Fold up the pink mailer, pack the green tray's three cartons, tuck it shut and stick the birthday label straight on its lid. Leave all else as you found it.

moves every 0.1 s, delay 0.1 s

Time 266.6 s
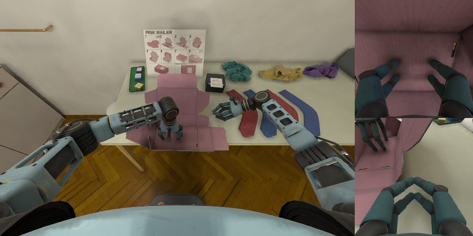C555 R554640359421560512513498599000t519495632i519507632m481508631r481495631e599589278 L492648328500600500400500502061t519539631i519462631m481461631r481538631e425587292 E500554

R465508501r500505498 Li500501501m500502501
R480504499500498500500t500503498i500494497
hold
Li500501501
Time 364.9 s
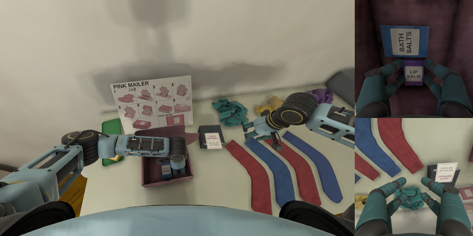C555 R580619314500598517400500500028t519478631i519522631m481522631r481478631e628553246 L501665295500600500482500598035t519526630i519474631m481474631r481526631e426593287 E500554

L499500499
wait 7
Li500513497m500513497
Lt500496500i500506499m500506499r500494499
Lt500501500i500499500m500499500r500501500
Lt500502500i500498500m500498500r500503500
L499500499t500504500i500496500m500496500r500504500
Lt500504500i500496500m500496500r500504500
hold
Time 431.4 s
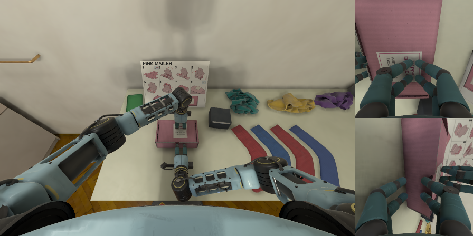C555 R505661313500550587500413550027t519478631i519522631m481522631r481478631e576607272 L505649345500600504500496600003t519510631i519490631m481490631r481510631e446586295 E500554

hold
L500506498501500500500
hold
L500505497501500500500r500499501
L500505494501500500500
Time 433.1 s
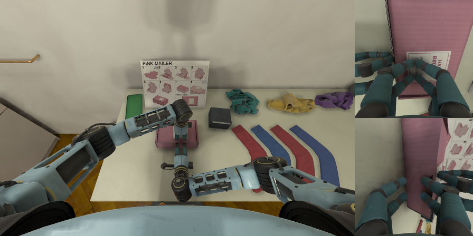C555 R505661313500550587500413550027t519478631i519522631m481522631r481478631e576607272 L505649329500600506500494600001t519509631i519493630m481493631r481509631e437592290 E500554

R517493484504500500500 L498487497
R530488480507500500500i500506500m500506500e525494495 L489478499499501499500t500512500i500480501m500480501r500512500
R541486484509500499500m500503500e534489496 L474473502499504498500t500519500i500480499m500481499r500520500
R548485492509500499500r500499500e539484496 L459475503498507497500i500485499m500486499
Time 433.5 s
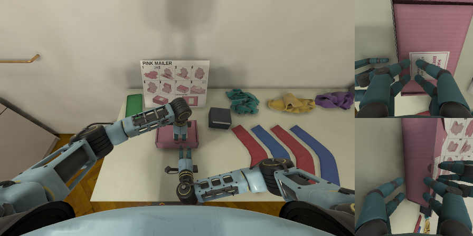C555 R511658308500545589500411545039t519472631i519527631m481527631r481472631e580606270 L503645328501600505501495600016t519514631i519482632m481482632r481512631e435591290 E500554

R551484497509500500500e542480495 L448478505498508496500t500510500i500494499
R553484499509500500500e543477493 L443480506497509496500
R553484498510500500500e541476491 L442480506497509496500
R544486498508501499500 L443480506497509496500
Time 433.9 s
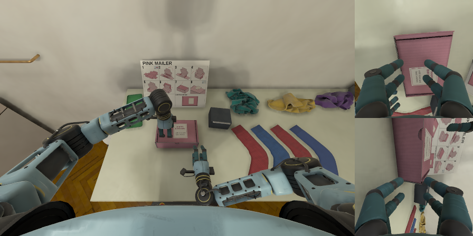C555 R531652307499535594500406535040t519472631i519528631m481528631r481472631e598598268 L484637330507600502511497599040t519528631i519472631m481472631r481528631e416587287 E500554

R528491499 L443480506497509496500
R512496499503501500500 L443480506497509496500
L442480506497509496500
L452484504498508496500
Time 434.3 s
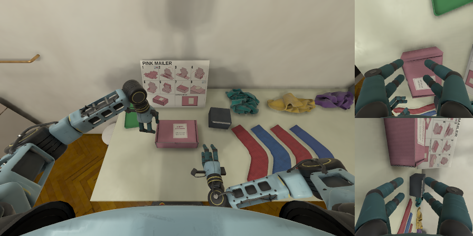C555 R538649307500531595500405531040t519472631i519528631m481528631r481472631e603594267 L467630332511599498521499598040t519528631i519472631m481472631r481528631e405583283 E500554

L471490502
hold
hold
R501500500
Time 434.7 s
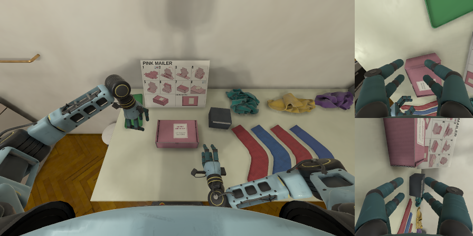C555 R538649307500530595500405530040t519472631i519528631m481528631r481472631e603595266 L457627333514599496526500597040t519528631i519472631m481472631r481528631e398580279 E500554

hold
hold
hold
R500499498
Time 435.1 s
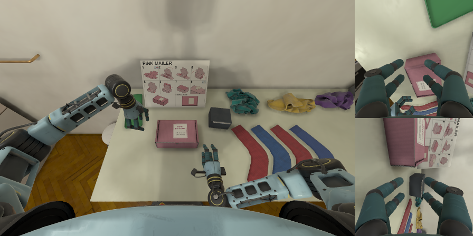C555 R538649307500530595500405530040t519472631i519528631m481528631r481472631e603595266 L457627333514599496526500597040t519528631i519472631m481472631r481528631e398580279 E500554

hold
hold
hold
hold
hold
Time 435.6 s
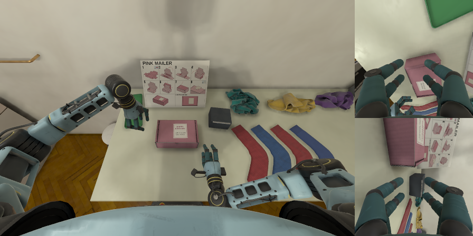C555 R538649307500530595500405530040t519472631i519528631m481528631r481472631e603595266 L457627333514599496526500597040t519528631i519472631m481472631r481528631e398580279 E500554

hold
hold
hold
hold
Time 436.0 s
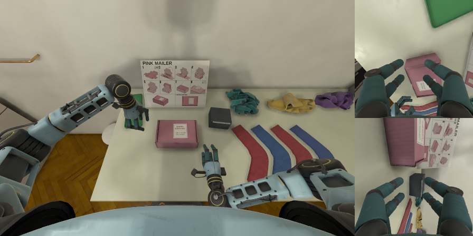C555 R538649307500530595500405530040t519472631i519528631m481528631r481472631e603595266 L457627333514599496526500597040t519528631i519472631m481472631r481528631e398580279 E500554

hold
hold
hold
hold
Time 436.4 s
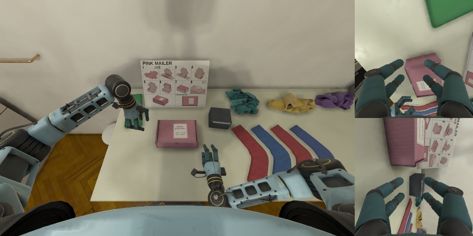C555 R538649307500530595500405530040t519472631i519528631m481528631r481472631e603595266 L457627333514599496526500597040t519528631i519472631m481472631r481528631e398580279 E500554

done
